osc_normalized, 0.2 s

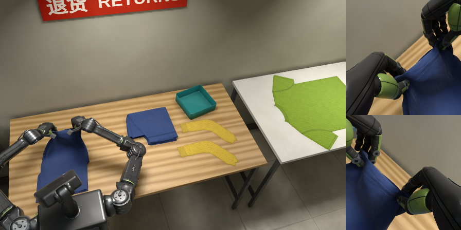R 600 -64 169, 16 19 -97, 93 29 21, 0, tips 17 45 122, 16 59 126, 4 55 125, -13 50 122, -27 52 109. L 597 58 168, 14 -20 -97, -92 33 -20, 0, tips 17 -46 122, 22 -60 127, 4 -57 126, -12 -51 122, -27 -53 109. Base. Camera -597 -155 1673, 59 -26 -77, -32 -95 8

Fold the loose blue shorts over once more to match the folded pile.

[-0.019, 0.006, 0.010, -0.004, -0.011, 0.003, 1.00, 0.000, 0.000, 0.000, 0.000, 0.000, 0.000, 0.000, 0.000, 0.000, 0.000, 0.000, 0.000, 0.000, 0.000, 0.000, -0.015, -0.005, 0.009, -0.004, -0.031, -0.003, 1.00, 0.000, 0.000, 0.000, 0.000, 0.000, 0.000, 0.000, 0.000, 0.000, 0.000, 0.003, -0.006, 0.000, 0.000, 0.000, 0.000, 0.000, 0.000]
